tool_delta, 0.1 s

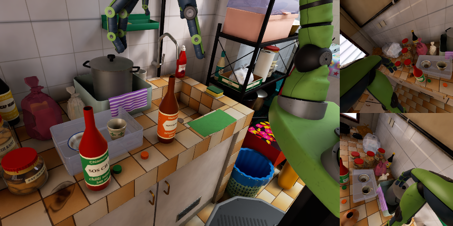R -7 111 817, 0 100 0, -100 0 8, 111, tips 15 -22 143, 23 103 144, 6 104 144. L -5 105 363, 0 100 1, 100 0 -7, 118, tips 15 27 141, 23 -110 144, 6 -110 144. Camera 607, 5 55 84, 100 -9 0

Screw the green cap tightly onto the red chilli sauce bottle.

R545514556499500506481t500510502i500488500m500488500 L496488523503509497500
